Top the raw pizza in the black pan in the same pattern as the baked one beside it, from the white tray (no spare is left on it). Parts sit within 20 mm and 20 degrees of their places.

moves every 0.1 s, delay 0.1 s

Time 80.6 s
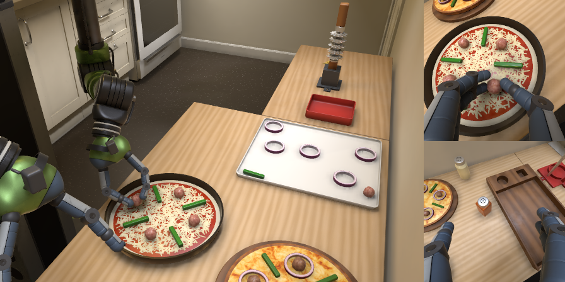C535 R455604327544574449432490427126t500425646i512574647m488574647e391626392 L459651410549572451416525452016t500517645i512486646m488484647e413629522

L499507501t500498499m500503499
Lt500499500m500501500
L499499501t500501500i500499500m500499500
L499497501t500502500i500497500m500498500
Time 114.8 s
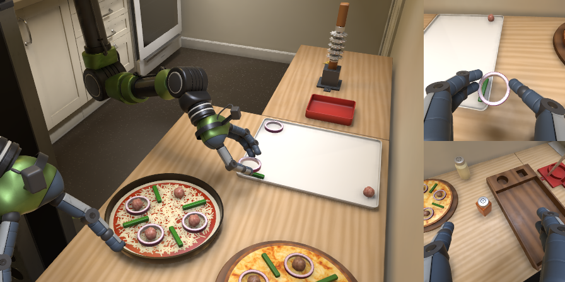C535 R455604327544574449432490427126t500425646i512574647m488574647e391626392 L514643431575566488473513405043t500531645i512473646m488468647e420629513

L436503478
L436504479500502500500
L439505480500502500500
L444506482
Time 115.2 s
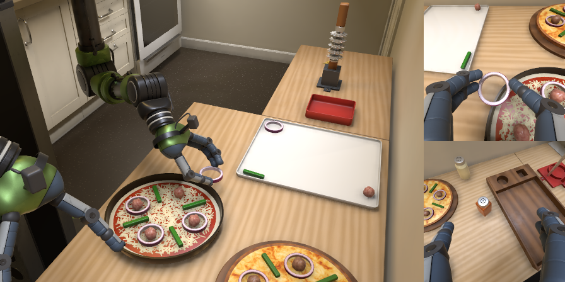C535 R455604327544574449432490427126t500425646i512574647m488574647e391626392 L495644424574565486471513405043t500531645i512474646m488468647e414629519

L455505485
L466504489
L480502494
hold
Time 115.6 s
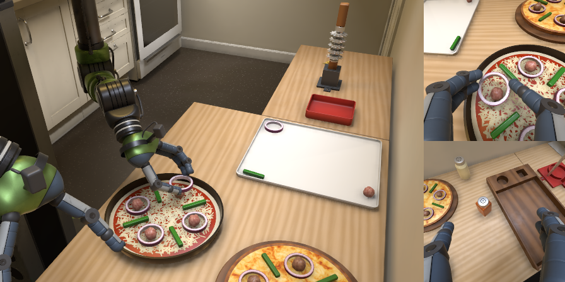C535 R455604327544574449432490427126t500425646i512574647m488574647e391626392 L481646420574565485470513405043t500531645i512474646m488468647e413629522

L498500500500501501500
hold
L500499501
hold
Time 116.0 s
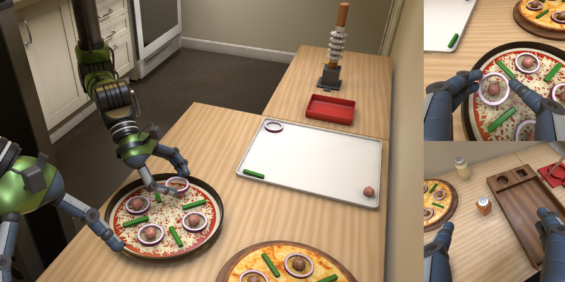C535 R455604327544574449432490427126t500425646i512574647m488574647e391626392 L481646419574566485469513406043t500531645i512474646m488468647e413629522

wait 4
L500500502
hold
hold
L499499501
hold
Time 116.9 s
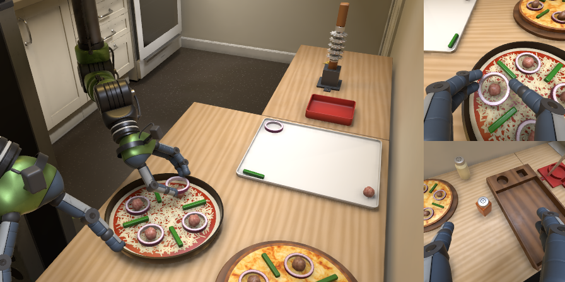C535 R455604327544574449432490427126t500425646i512574647m488574647e391626392 L481646420574566485469513406043t500531645i512474646m488468647e413629522

L499503501
L500509502
L500514502
L500515502
L499513502
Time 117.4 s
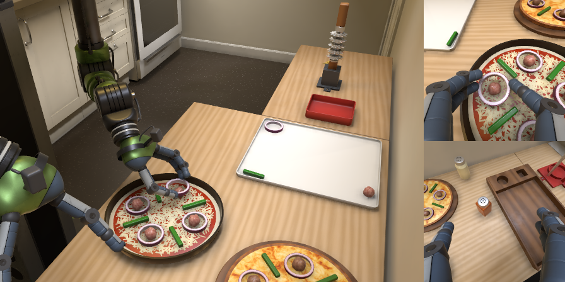C535 R455604327544574449432490427126t500425646i512574647m488574647e391626392 L481649420574566485469513406043t500531645i512474646m488468647e413629523

L499509502
L499505501t500498500m500503500
Lt500501500m500501500
L500498500t500502500i500498500m500499500
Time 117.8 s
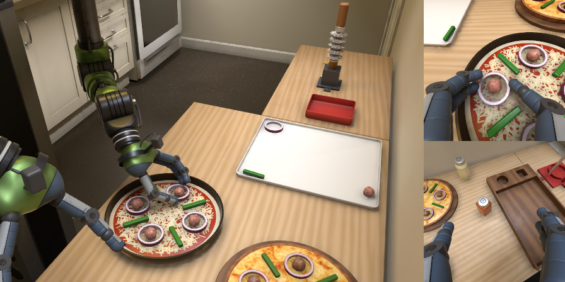C535 R455604327544574449432490427126t500425646i512574647m488574647e391626392 L481653420574566485469513406044t500532645i512474646m488468647e413629523

Lt500503500i500497500m500497500
L500493501t500503500i500495500m500496500
L499489502t500504500i500492501m500495500
L498482503499500499500t500507500i500490501m500493500
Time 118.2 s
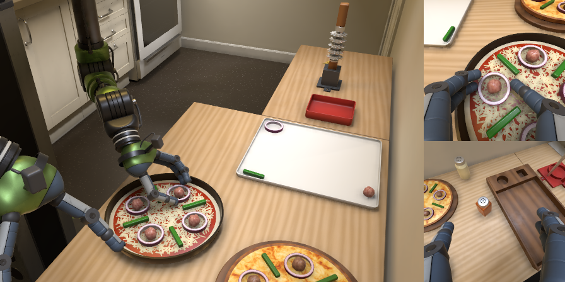C535 R455604327544574449432490427126t500425646i512574647m488574647e391626392 L481651420574566485469513406050t500535645i512470646m488465647e413629523

L497475505t500513500i500484501m500487500
L494468508497500498500i500487500m500490500
L491461513496500497500
L488459517496500497500t500503500
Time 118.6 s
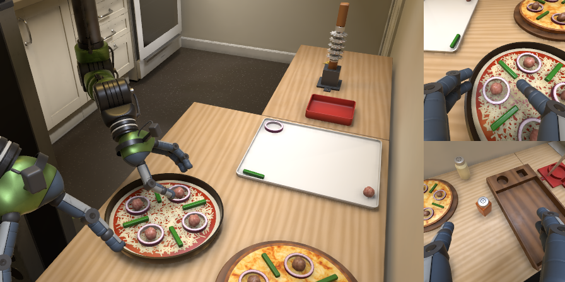C535 R455604327544574449432490427126t500425646i512574647m488574647e391626392 L480642421575564483469511406075t500547645i512455647m488454647e412629525

L487459519496500497500i500498500
L487467519496500497500
L488477518496499497500
L491488514
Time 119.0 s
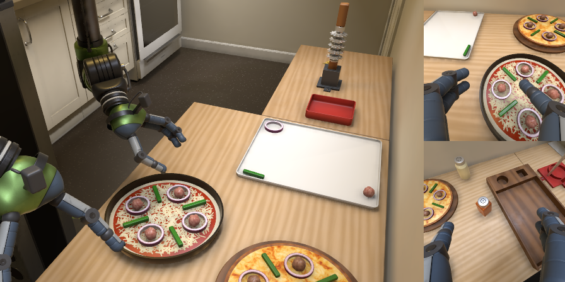C535 R455604327544574449432490427126t500425646i512574647m488574647e391626392 L476629428577561480469507405079t500549645i512452647m488453647e410628531

L495494508
hold
hold
hold
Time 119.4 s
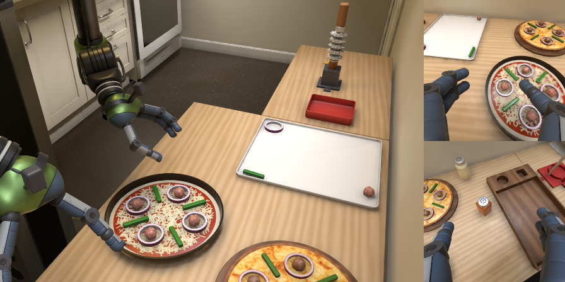C535 R455604327544574449432490427126t500425646i512574647m488574647e391626392 L474627430578560480470506405079t500549645i512452647m488453647e410628533

hold
hold
hold
hold
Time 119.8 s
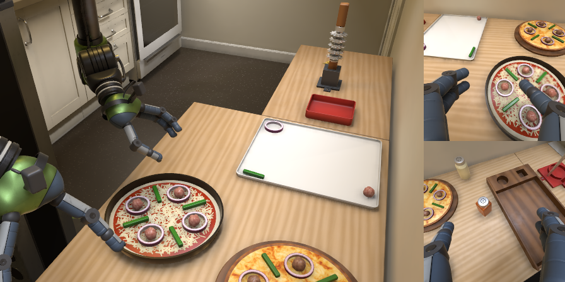C535 R455604327544574449432490427126t500425646i512574647m488574647e391626392 L474627430578560480470506405079t500549645i512452647m488453647e410628533

hold
hold
hold
hold
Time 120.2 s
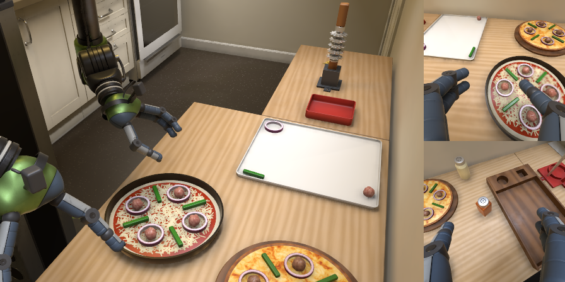C535 R455604327544574449432490427126t500425646i512574647m488574647e391626392 L474627430578560480470506405079t500549645i512452647m488453647e410628533

done
